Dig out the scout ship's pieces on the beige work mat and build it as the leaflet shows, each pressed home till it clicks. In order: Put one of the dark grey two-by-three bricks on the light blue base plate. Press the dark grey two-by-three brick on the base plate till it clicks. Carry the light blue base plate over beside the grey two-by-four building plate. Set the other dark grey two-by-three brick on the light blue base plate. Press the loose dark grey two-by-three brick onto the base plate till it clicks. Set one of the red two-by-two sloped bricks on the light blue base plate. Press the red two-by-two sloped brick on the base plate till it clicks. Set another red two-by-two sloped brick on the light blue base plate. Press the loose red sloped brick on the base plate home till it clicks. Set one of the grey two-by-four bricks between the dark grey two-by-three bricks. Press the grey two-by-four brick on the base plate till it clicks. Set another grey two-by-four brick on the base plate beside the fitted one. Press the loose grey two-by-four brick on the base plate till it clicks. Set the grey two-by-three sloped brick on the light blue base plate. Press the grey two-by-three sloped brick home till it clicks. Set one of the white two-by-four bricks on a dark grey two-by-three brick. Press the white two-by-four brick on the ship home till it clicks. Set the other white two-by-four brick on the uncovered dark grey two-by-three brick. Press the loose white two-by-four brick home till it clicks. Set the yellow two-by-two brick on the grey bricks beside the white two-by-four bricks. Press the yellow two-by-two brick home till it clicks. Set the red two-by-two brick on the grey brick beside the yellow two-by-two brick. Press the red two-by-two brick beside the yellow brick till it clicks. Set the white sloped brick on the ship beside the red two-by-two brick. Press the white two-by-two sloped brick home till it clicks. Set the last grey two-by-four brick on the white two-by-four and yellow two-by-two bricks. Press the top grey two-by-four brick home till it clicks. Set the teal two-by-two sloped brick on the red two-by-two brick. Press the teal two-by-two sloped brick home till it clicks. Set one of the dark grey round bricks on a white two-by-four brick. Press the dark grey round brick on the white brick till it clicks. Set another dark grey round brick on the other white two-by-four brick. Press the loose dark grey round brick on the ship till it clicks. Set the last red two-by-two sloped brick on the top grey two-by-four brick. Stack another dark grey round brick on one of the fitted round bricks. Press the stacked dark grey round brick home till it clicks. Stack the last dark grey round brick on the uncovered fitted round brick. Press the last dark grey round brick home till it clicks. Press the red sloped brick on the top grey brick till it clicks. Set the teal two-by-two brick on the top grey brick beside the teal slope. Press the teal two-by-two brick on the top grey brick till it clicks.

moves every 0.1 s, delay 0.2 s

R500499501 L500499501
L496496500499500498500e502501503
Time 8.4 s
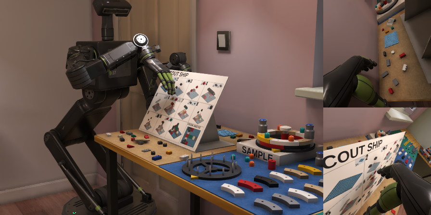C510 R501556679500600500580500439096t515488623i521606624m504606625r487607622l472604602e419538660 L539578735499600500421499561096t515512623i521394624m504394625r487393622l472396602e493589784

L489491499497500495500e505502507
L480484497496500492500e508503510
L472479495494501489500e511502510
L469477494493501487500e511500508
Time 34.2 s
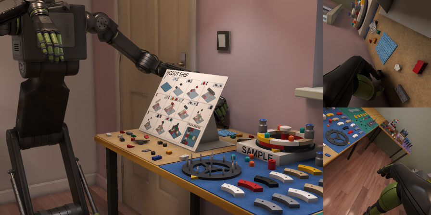C510 R413516586500600500558500418096t515488623i521606624m504606625r487607622l472604602e329499593 L566596709538590522451500587005t515468624i516439626m506456575r490460566l478461559e481533766

L506500499503504492500
L508501499505506490500
L508501499505507489500
L509500499504506489500
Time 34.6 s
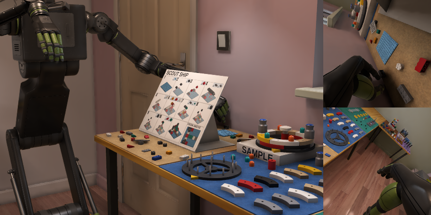C510 R413516586500600499558500418096t515488623i521606624m504606625r487607622l472604602e329499593 L569596708547585523455500589005t515468624i516439626m506456575r490460566l478461559e480534765

L507500499504505490500
L505500500503504493500
L502503501501502496500
L502506502
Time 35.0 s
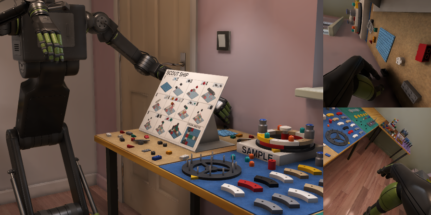C510 R413516586500600500558500418096t515488623i521606624m504606625r487607622l472604602e329499593 L573597708561576524463500593005t515468624i516439626m506456575r490460566l478461559e480536763

L501507502t498500501
L501504501t497501501
L499502501t497502501
L497500499t496503501
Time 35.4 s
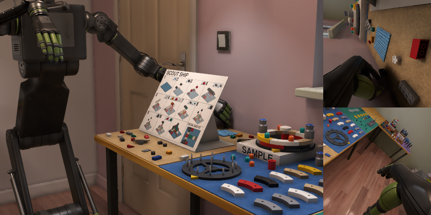C510 R413516586500600500558500418096t515488623i521606624m504606625r487607622l472604602e329499593 L574599708563574524464501593003t517465624i516439626m506456575r490460566l478461559e479537762

L495498498t496504501
L493496497
L492496497t500501500
L492496496
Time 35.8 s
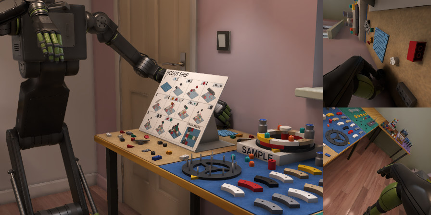C510 R413516586500600500558500418096t515488623i521606624m504606625r487607622l472604602e329499593 L573600707563574524464500593005t514468625i516439626m506456575r490460566l478461559e478538762

L492497495t502499500
L493497495
L495495498t501499500
L497492500
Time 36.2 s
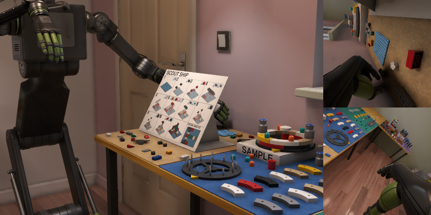C510 R413516586500600499558500418096t515488623i521606624m504606625r487607622l472604602e329499593 L570599705563574524464500593005t514468625i516439626m506456575r490460566l478461559e476540762

L499493500
L499496500
hold
hold
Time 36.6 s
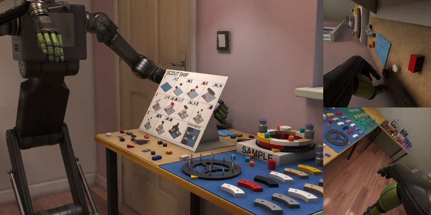C510 R413516586500600499558500418096t515488623i521606624m504606625r487607622l472604602e329499593 L569597705563574524464500593005t515467625i516439626m506456575r490460566l478461559e476539763

hold
hold
L498498500
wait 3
Le503497500
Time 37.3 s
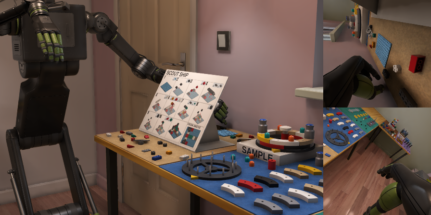C510 R413516586500600500558500418096t515488623i521606624m504606625r487607622l472604602e329499593 L569597705563574524464500593005t515467625i516439626m506456575r490460566l478461559e476539763

L499498499e509489504
L499498499e514483506
Le515481506
Le514481504
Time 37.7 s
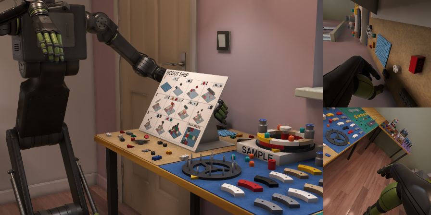C510 R413516586500600500558500418096t515488623i521606624m504606625r487607622l472604602e329499593 L569597704563574524464500593005t515467625i516439626m506456575r490460566l478461559e479535765

Le513482502
Le513482501
L498499501e510486500
Le505493500
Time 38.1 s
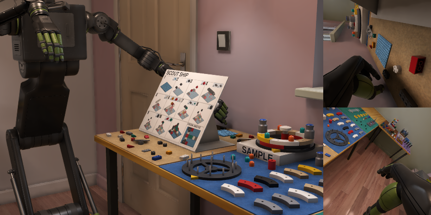C510 R413516586500600499558500418096t515488623i521606624m504606625r487607622l472604602e329499593 L569597704563574524464500593005t515467625i516439626m506456575r490460566l478461559e485527766

hold
hold
hold
L499498500
L499497499499498503500t500509500i499491500
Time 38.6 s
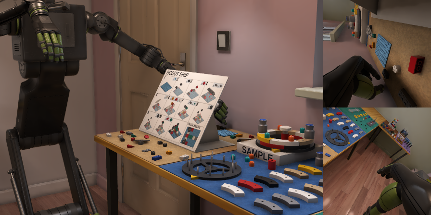C510 R413516586500600500558500418096t515488623i521606624m504606625r487607622l472604602e329499593 L569597704563574524464500593005t515467625i516439626m506456575r490460566l478461559e486525767

L500497498498496506500
L501496497496494509500
L500497496495493511500
L500497495494493512500
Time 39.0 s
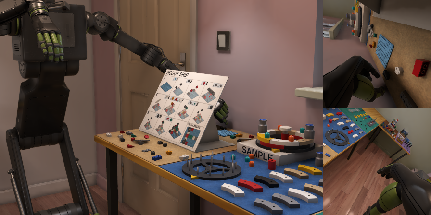C510 R413516586500600499558500418096t515488623i521606624m504606625r487607622l472604602e329499593 L569597704555580524459500591017t515475625i515431626m506456575r490460566l478461559e488523765

L500498496494493513500
L500498496494492513500
L500499496493492512500
L500500496494494509500
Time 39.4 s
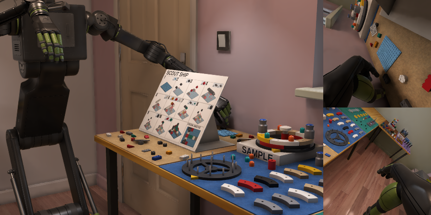C510 R413516586500600499558500418096t515488623i521606624m504606625r487607622l472604602e329499593 L569597702536591522449500586018t515476625i515431626m506456575r490460566l478461559e492520761

L500500498496496506500
L499499499498498504500
hold
hold
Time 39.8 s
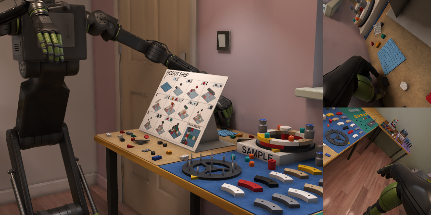C510 R413516586500600500558500418096t515488623i521606624m504606625r487607622l472604602e329499593 L569597700525595518443500582018t515476625i515431626m506456575r490460566l478461559e493520759

hold
L499505500500499499500
L499511500
L498511500
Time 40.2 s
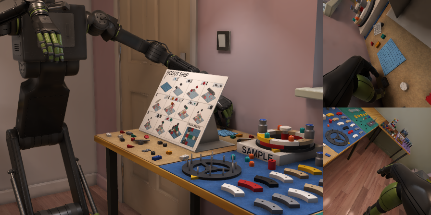C510 R413516586500600499558500418096t515488623i521606624m504606625r487607622l472604602e329499593 L569598700525595518443500582018t515476625i515431626m506456575r490460566l478461559e493521758

L498506500
L498504501
Lt501499499
hold
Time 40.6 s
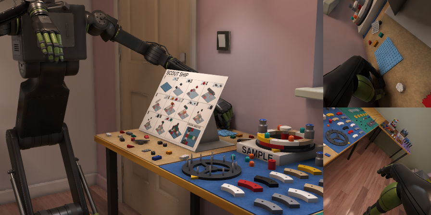C510 R413516586500600500558500418096t515488623i521606624m504606625r487607622l472604602e329499593 L569601700526595518442500582018t514477625i515431626m506456575r490460566l478461559e492522757

Lt502499499
L498503502t502499500
L496500502
L494497502
L495498502i501499499
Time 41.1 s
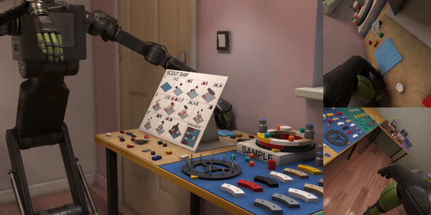C510 R413516586500600500558500418096t515488623i521606624m504606625r487607622l472604602e329499593 L569601700526595518442501582018t515476624i515430626m506456575r490460566l478461559e492522757

L497499502i501500499
hold
L498500500t500501500
Li499500501
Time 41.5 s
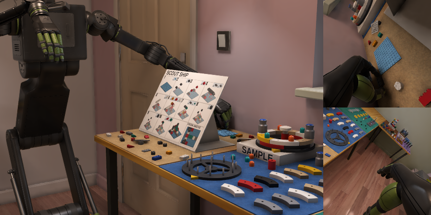C510 R413516586500600499558500418096t515488623i521606624m504606625r487607622l472604602e329499593 L568601700526595518443500582017t515475624i516430625m506457575r490460566l478461559e492522758

hold
Lt500496500i499503500
Li500505500
Li500505500
Lt500496500i500505500
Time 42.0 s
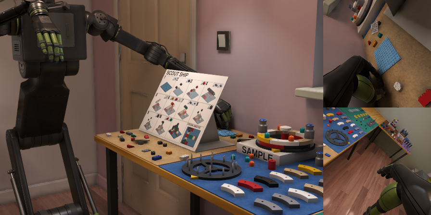C510 R413516586500600500558500418096t515488623i521606624m504606625r487607622l472604602e329499593 L568601700526595518443500582015t515474624i515432625m506457575r490460566l478461559e492522758

Li500506500
Lt500497501i501507500
Lt501499500i501504499
Lt501493498i502509497m500500498r500500499l501500499
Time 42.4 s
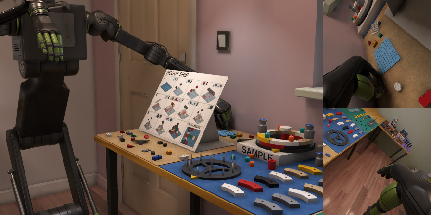C510 R413516586500600500558500418096t515488623i521606624m504606625r487607622l472604602e329499593 L568601700526595518443500582011t515471625i515435626m506457575r490460566l478461559e492522758

Lt501488496i502514495m500500497r500500497l501500497
Lt501486495i502514495
Lt502485496i502514496m500500497r500500497
Lm500500497r500500497l501499497
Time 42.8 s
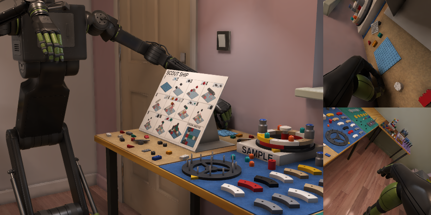C510 R413516586500600500558500418096t515488623i521606624m504606625r487607622l472604602e329499593 L568601700526595518442500582009t515471624i515437625m506456572r490460563l479461557e492522758

Lm500500497
Lm500500497r500500497
Lm500500497r500499497l500500498
L499498501
L498493501t501486496m500500497r500499497l500500498
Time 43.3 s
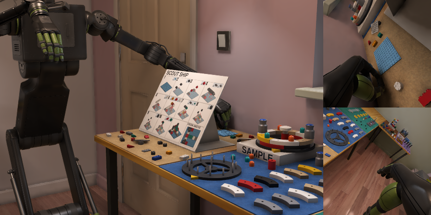C510 R413516586500600499558500418096t515488623i521606624m504606625r487607622l472604602e329499593 L568601700526595518442500582009t515470624i515437625m506456568r490460560l479460554e492522758

L499487499t501488497i502512497m500500497l500499498
L501488490500502500500t501493498i501508498r500499498
L502494481499504500500t501494498i501507498m500499498r500498499
L502499477500505500500i500507498m500499500r500499500l500499501
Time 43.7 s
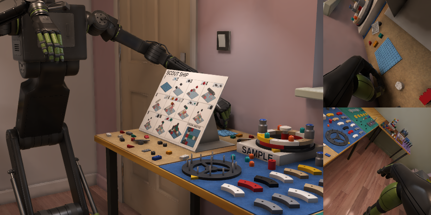C510 R413516586500600500558500418096t515488623i521606624m504606625r487607622l472604602e329499593 L568598700525595518443500582009t515470624i516436626m506456565r490459557l478460552e493521758

L503499479500505500500r500500501
L502498487
L500498496500501499500
hold
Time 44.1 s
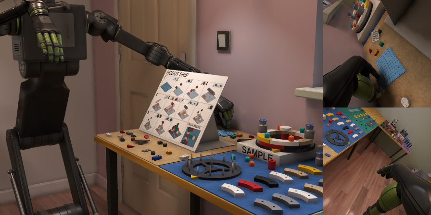C510 R413516586500600500558500418096t515488623i521606624m504606625r487607622l472604602e329499593 L569598691526595516448500586010t516471624i515437626m507455564r490458557l478459552e494523752

hold
hold
hold
L499502500500502500500
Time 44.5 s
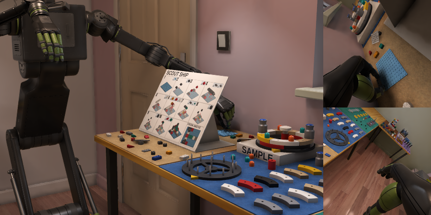C510 R413516586500600499558500418096t515488623i521606624m504606625r487607622l472604602e329499593 L570598690527595516449500586010t516471624i515437626m507455564r490458557l478458552e494523751

L499504500500503499500
L498504501500502499500
L498502501500501500500
hold
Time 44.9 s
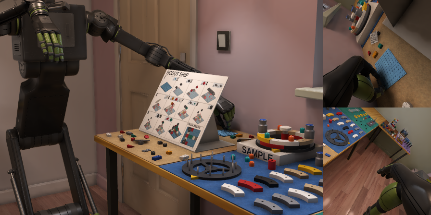C510 R413516586500600500558500418096t515488623i521606624m504606625r487607622l472604602e329499593 L570599690528595515451500587010t516471624i515437626m507455564r490458557l478458552e493524750

L499500500
hold
Lt500492499i501507498m500500501
Lt500490498i501509498
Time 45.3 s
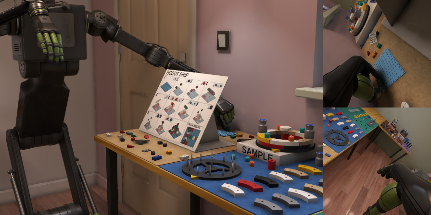C510 R413516586500600499558500418096t515488623i521606624m504606625r487607622l472604602e329499593 L570600690528595515452500588010t516471624i515437626m507455564r490458557l478458552e493524750

L498500500t501489497i502511497m500500499r499499499l500500499
L497500500t501487497i502512497
L497500500500499500500t501486496i502513496
Li502514495
Lt502486496m500500499
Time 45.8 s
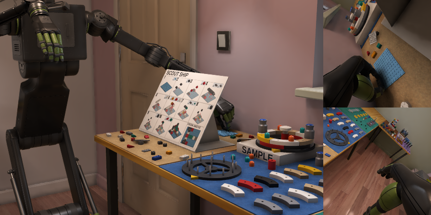C510 R413516586500600499558500418096t515488623i521606624m504606625r487607622l472604602e329499593 L570600690528595515451500587009t515470624i515437626m507455564r489457556l478458551e493524750

hold
Li502514496
L498499501500499500500
L498499501500497500500
hold
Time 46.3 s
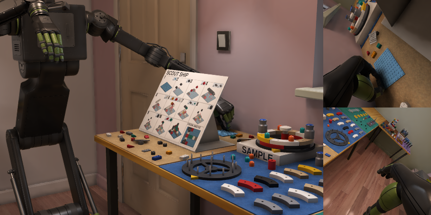C510 R413516586500600500558500418096t515488623i521606624m504606625r487607622l472604602e329499593 L570600690528595515451500587009t514470624i515437625m507455563r489457556l478458551e493524750

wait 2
Lt501493498i501507498
Lt501500500i500501500
Lt500502500i500498500
L499498501t500504500i500496500
L499496501t500504500i500496500
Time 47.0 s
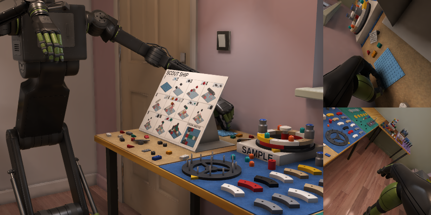C510 R413516586500600499558500418096t515488623i521606624m504606625r487607622l472604602e329499593 L569600690527595516449500586011t514471624i515435626m507455563r489457556l478458551e493524751

L499494500500500501500t500502500
L500491501496500506500t500501500i500498500m500501504r500502502l501501502
L500489503493500512500t501501500m500501506r500501504l500501503
L497490510493500512500
